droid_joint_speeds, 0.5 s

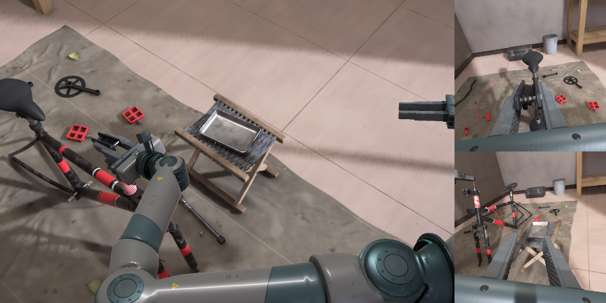R joints 25 23 -13 101 -94 66 -28, 650 -88 587, 33 91 -26, 85 -41 -33, 45. L joints 88 94 -105 111 6 -61 99, 554 773 671, 66 68 -31, 72 -70 0, 28. Torso joints 340. Camera -166 537 1596, 58 -7 -81, -11 -99 1

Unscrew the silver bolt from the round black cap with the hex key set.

[0.00, 0.00, 0.00, 0.00, 0.00, 0.00, 0.00, 0.65, -0.03, -0.41, 0.04, -0.16, 0.20, -0.88, 0.06, 1.00, 0.001]
